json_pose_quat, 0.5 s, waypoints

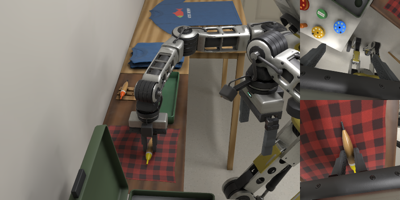R 519 -30 19, 0 0 -100, -94 33 0, 19. L 325 254 260, 0 0 -100, 0 -100 0, 110. Camera 668 869 808, -14 -82 -56, -98 20 -4
{"right": {"position": [0.519, -0.030, 0.019], "rotation": [0.000, -0.580, 0.815, -0.001], "gripper": 0.019}, "left": {"position": [0.325, 0.254, 0.260], "rotation": [0.000, 1.000, 0.000, 0.000], "gripper": 0.110}}

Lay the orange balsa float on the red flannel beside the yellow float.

{"right": {"rotation": [0.000, -0.581, 0.814, -0.002], "gripper": 0.034}}
